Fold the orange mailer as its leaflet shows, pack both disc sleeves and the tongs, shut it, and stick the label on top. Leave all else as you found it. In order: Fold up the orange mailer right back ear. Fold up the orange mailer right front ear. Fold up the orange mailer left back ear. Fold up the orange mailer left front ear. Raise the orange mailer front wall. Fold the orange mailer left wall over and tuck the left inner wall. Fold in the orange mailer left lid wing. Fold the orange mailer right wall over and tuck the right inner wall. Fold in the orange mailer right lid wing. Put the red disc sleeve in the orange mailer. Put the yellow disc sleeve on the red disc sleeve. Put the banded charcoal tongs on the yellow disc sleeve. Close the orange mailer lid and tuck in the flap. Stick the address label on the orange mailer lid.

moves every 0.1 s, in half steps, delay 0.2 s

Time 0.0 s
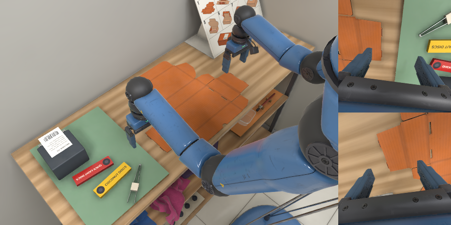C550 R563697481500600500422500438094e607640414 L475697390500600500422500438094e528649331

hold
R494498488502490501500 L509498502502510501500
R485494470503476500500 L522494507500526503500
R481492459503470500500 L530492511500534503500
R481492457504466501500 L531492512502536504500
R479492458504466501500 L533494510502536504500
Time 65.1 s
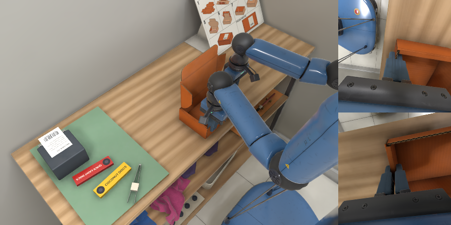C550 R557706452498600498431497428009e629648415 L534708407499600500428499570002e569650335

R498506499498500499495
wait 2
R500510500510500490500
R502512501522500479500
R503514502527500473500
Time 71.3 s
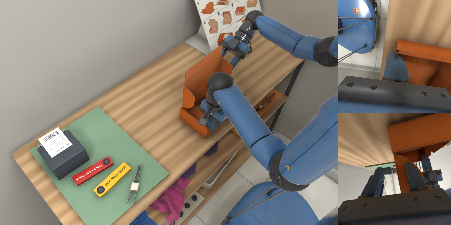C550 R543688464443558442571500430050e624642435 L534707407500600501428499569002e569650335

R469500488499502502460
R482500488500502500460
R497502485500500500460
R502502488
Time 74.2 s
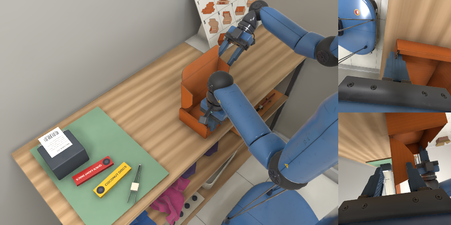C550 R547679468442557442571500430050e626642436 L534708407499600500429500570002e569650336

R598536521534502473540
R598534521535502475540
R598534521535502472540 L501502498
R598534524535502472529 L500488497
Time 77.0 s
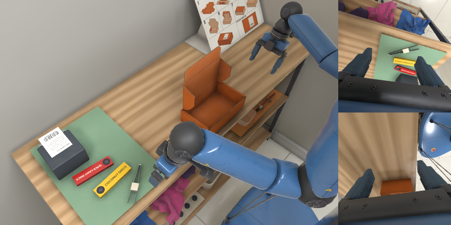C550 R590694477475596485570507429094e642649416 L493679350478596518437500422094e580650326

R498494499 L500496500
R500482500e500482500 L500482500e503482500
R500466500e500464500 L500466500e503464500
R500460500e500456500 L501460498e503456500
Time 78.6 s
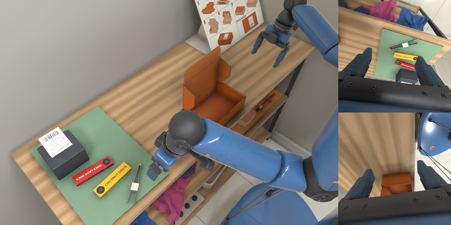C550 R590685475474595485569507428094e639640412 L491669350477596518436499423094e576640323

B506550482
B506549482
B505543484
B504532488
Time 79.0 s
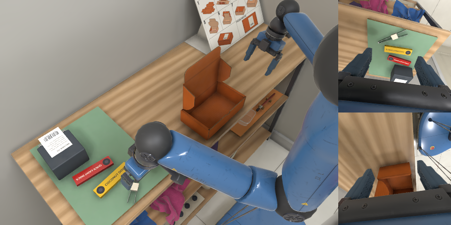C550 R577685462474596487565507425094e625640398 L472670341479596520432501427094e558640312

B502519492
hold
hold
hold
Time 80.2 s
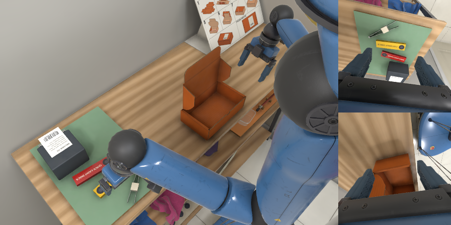C550 R573685457474596487563507423094e619640391 L465670340480596520430500428094e550640307

L467528525492548501460
L458534531490554500460
L458534531490556500500
L462532531489556501463
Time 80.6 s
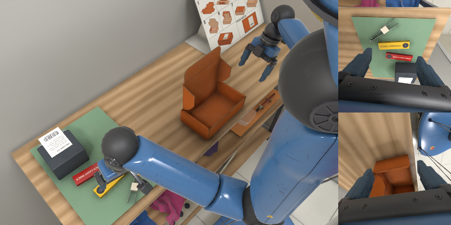C550 R574685457474596488563507423094e619640391 L460675345485597520413497451087e542641310

L465530531489554501500
L466530530489554501500
L465530528490556503500
L462530529490556503500
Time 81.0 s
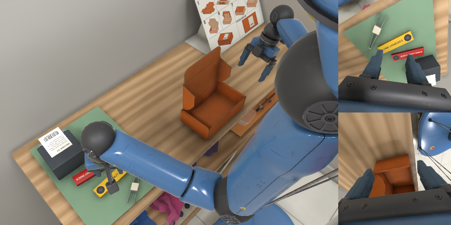C550 R574685457474596487563507423094e619640391 L451682352493598516400494493050e529640314

L460532527489554501500
L460532527489554501500
L462530529490556500500
L462530529490556500500
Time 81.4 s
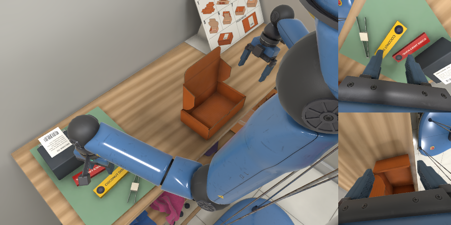C550 R574685457474596488563507423094e619640391 L443690358498599510407494535050e517637320

L462530529490554503500
L462530529490554503500
L465528525490550503500
L478516515494532501500
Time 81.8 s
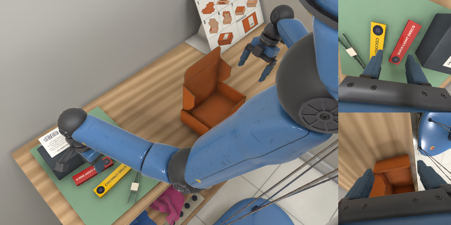C550 R574685457474596487563507423094e619640391 L434697365500600503430498571050e506631328

hold
hold
hold
hold
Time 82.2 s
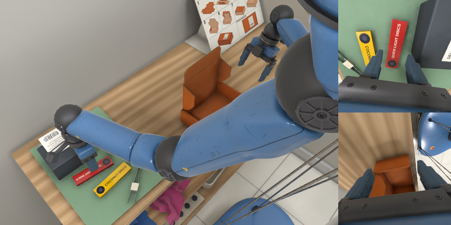C550 R573685457474596487563507423094e619640391 L432699367500600500441500581050e502628330

hold
L498500499
hold
hold
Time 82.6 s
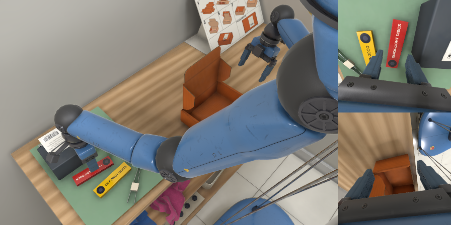C550 R574685457474596487563507423094e619640391 L432699367500600500441500580050e502628330

hold
L503534502
L503570505
L502568504
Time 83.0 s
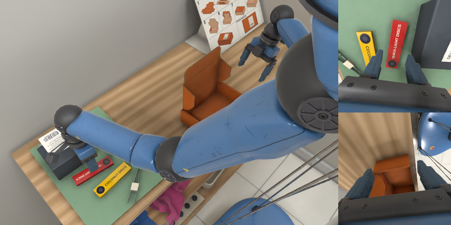C550 R574685457474596487563507423094e619640391 L432702367500600500441500580050e501628331

L500550503499500502500
L499526502
hold
hold
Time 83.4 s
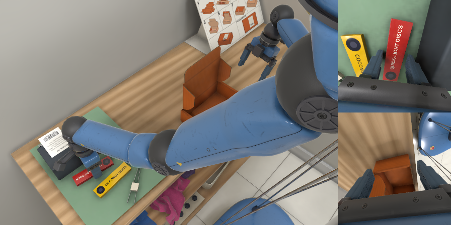C550 R573685457474596487563507423094e619640391 L432714367500600499441500580050e498626333

L501498498500500500496
hold
hold
L500500500500500500496
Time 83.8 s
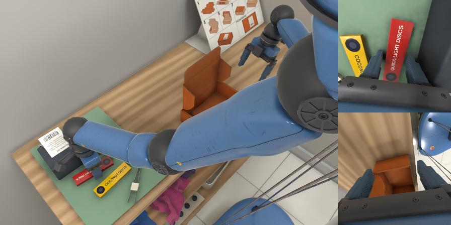C550 R574685457474596487563507423094e619640391 L432714367500600499441500580046e498626333

hold
L500498500500500500496
hold
L501500498500500500496
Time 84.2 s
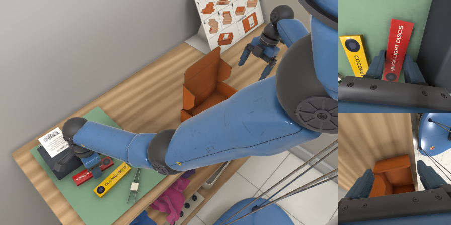C550 R574685457474596487563507423094e619640391 L432714367500600499441500580038e498626333

hold
L500500500500500500496
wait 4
L500496500
L501480498
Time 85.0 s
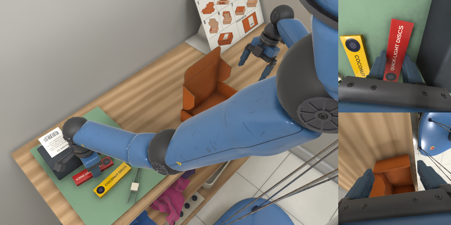C550 R574685457474596487563507423094e619640391 L432714367500600499441500580036e498626333

L504460498
L511438493
L516428487
L511452489
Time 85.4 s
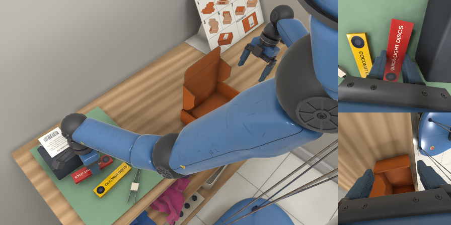C550 R573685457474596487563507423094e619640391 L433705367499600500441500580036e502629331

hold
hold
hold
hold
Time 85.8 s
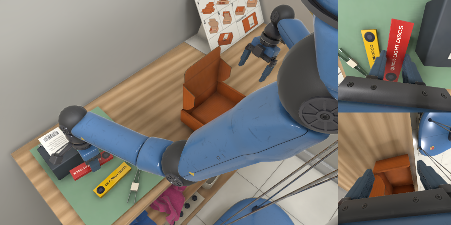C550 R574685457474596487563507423094e619640391 L434699365500600500441500580036e505630329

hold
L554494487502498501500
L607488475502494501500
L628488471500492500500
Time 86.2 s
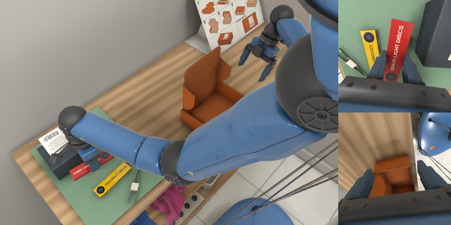C550 R573685457474596487563507423094e619640391 L438699364500600500440500580036e509633327

L628488471500492497500
L625490471500494497500
L623490477500494500500
L618492499500492500500
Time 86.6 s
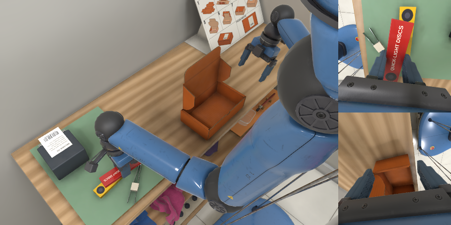C550 R574685457474596487563507423094e619640391 L466696357499600500436500577036e534640315

L614492527501494498500
L606494556500494497500
L599496578500494497500
L593498589501496498500
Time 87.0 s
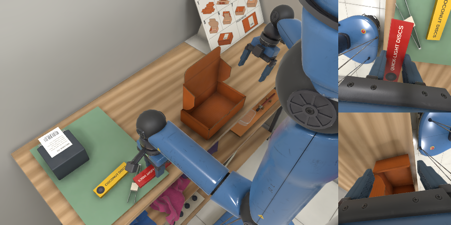C550 R574685457474596488563507423094e619640391 L491694362499600500432500573036e547641305

L592498590501496498500
L592498590501496498500
L592498590501496498500
L589498594
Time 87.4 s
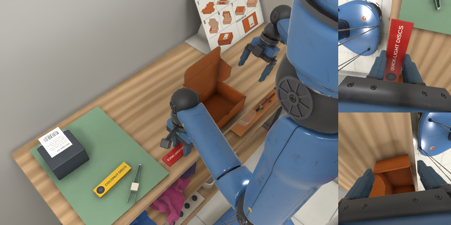C550 R574685457474596487563507423094e619640391 L511694381499600499430500571036e543641308

L584500597
L583502599
L581504600
L574506600
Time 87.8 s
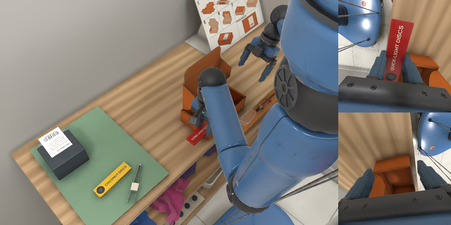C550 R574685457474596488563507423094e619640391 L530694401499600499429500570036e541640323

L561508600
L530514595
L500522584
L488540564
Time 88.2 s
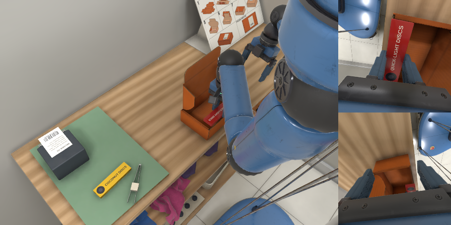C550 R574685457474596488563507423094e619640391 L543697422499600499429500570036e543634343

L489558543
L494564521
L498560506
L500548500
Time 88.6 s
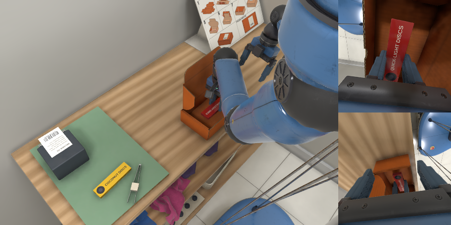C550 R574685457474596487563507423094e619640391 L541708432500600499429500570036e542628356

L500532500503500500514
L502516501
L500504500500500500500
hold
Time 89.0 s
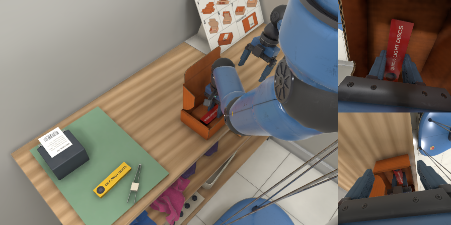C550 R574685457474596487563507423094e619640391 L541716433500600500429500570036e542626359

hold
hold
hold
hold
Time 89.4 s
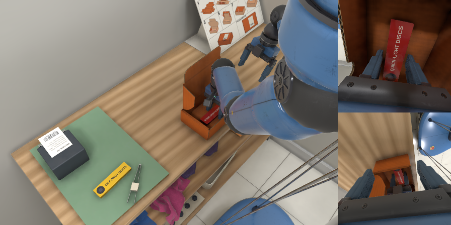C550 R574685457474596487563507423094e619640391 L541716433500600500429500570050e542626359

L504454495
L505410491
L506410464
L509430428
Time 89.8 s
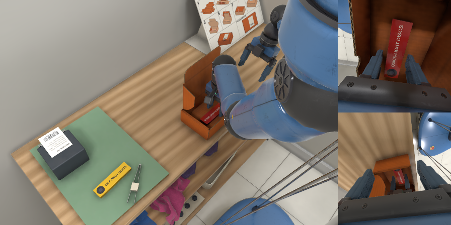C550 R574685457474596487563507423094e619640391 L541707432500600501429499570050e542629353

L496452402
L475470393
L451484395
L430492401
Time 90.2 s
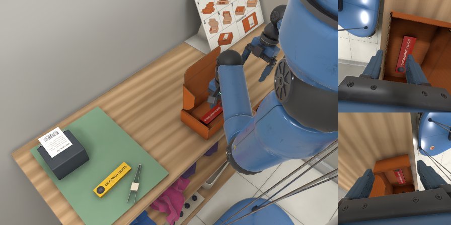C550 R574685457474596487563507423094e619640391 L539695413500600501429499570050e542638332

L421498407
L418500410
L417498411
L414498412
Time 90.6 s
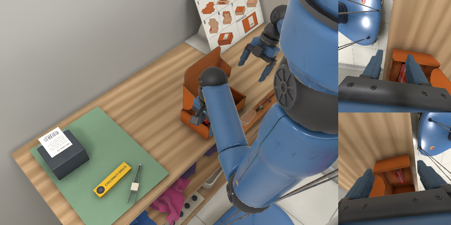C550 R574685457474596487563507423094e619640391 L522694392500600501429500570050e541641314

L411500416499498502500
L406500418
L405500420499498502500
L406500423499498502500
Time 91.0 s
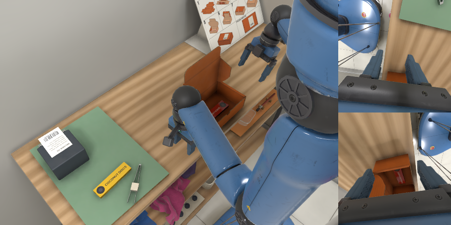C550 R574685457474596487563507423094e619640391 L503693374500600501428500570050e544641306

L401504432499498502500
L394508444499498502500
L386512463499498502500
L380518484
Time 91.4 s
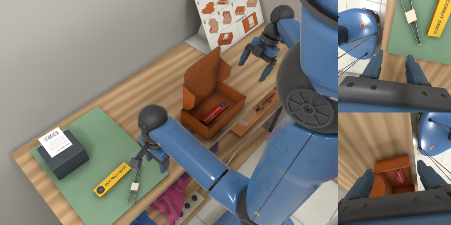C550 R574685457474596487563507423094e619640391 L481694360500600501427500568050e542641309

L378520496499498502500
L378520500
L409512499499498502500
L460504499
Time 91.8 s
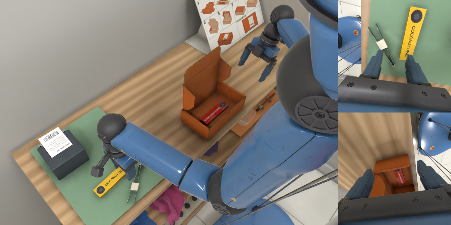C550 R574685457474596487563507423094e619640391 L455699359501600501426500567050e524638319

L494500498
hold
hold
hold
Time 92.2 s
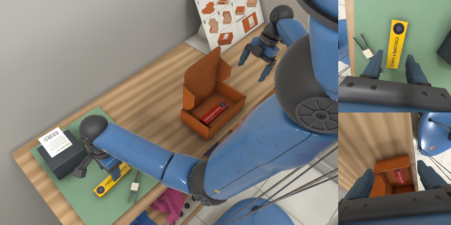C550 R574685457474596487563507423094e619640391 L450699358500600500426500567050e520637321

L497500500
L496502502
hold
hold
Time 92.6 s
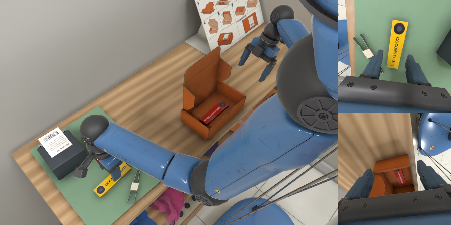C550 R574685457474596487563507423094e619640391 L449700358500600500426500567050e520637321

L500504500
L500534503500498500500
L499564504
L499566504500498500500
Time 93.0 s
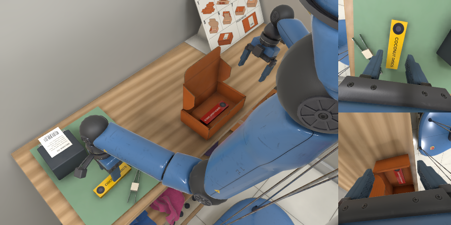C550 R574685457474596487563507423094e619640391 L449703359500600500425500566050e519637322

L500548503
L500524500
L500506500
hold
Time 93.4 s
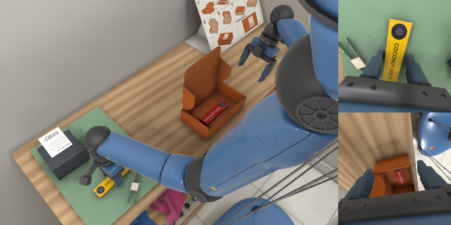C550 R573685457474596487563507423094e619640391 L449714359500600500425500566050e518636323

L500498500500500500496
hold
L500500500
hold
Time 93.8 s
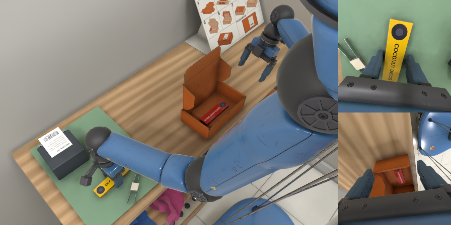C550 R574685457474596487563507423094e619640391 L449714359500600500425500566050e517636323

L500500500500500500496
hold
L501498498500500500496
hold
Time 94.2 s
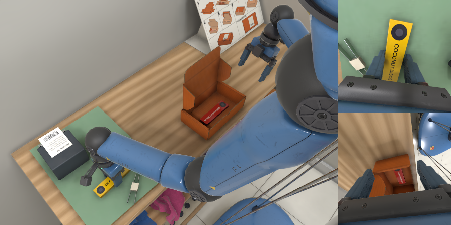C550 R574685457474596487563507423094e619640391 L449714359500600500425500566042e517636323

L500500500500500500496
hold
L500500500500500500496
hold
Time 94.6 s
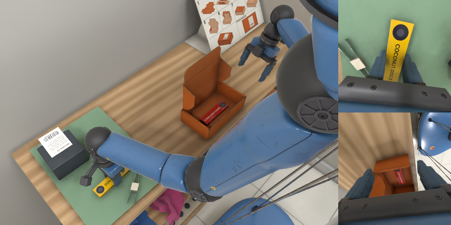C550 R574685457474596487563507423094e619640391 L449714359500600500425500566036e518636323

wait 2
L500496500
L500480500
L501460498
L509438492
L516428487
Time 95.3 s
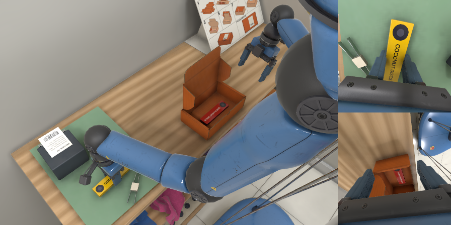C550 R574685457474596487563507423094e619640391 L449709359500600500425500566036e519637322

L513452490
hold
hold
hold
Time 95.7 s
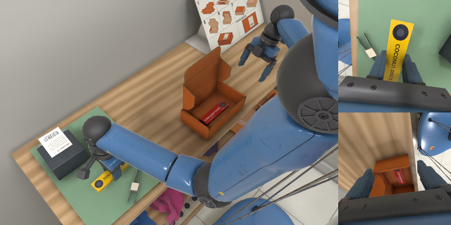C550 R574685457474596487563507423094e619640391 L451699357500600500425500566036e522638320

L554494499500502500500
L610484500500504500500
L631482499
L630482503500504500500
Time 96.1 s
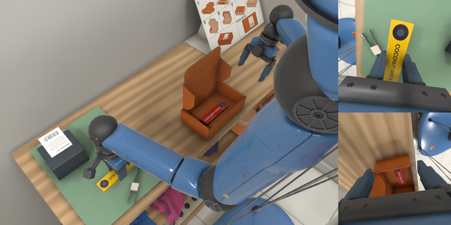C550 R573685457474596487564507423094e619640391 L462698357500600500426500567036e531640316

L623486526
L611492553501504498500
L601496575
L595496586501502498500
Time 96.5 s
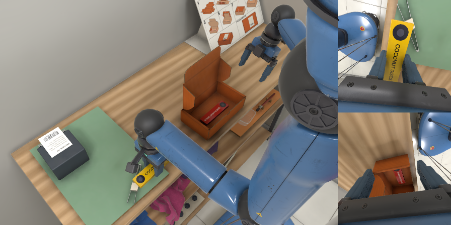C550 R574685457474596488563507423094e619640391 L490695362499600500427500569036e546641306

L596496589
L596496589501502498500
L593498592
L590500596
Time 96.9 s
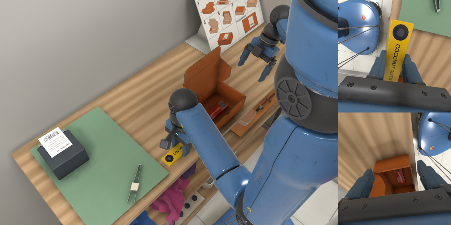C550 R573685457474596487563507423094e619640391 L511694381499600500428500570036e543641308

L585502598
L584502600
L584502600
L579504600
